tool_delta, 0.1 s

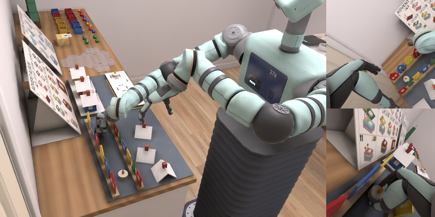R -198 826 912, -14 99 -9, -53 0 85, 18, tips 13 17 104, 14 60 105, 5 36 59. L 23 566 710, 0 100 0, 91 0 42, 81, tips 13 10 103, 18 -89 104, 3 -90 105. Base. Camera 849, 5 60 80, 100 -8 0

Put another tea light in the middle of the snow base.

R502500485500500500485t501510498i501490498m500500497 L500500500 B500500500
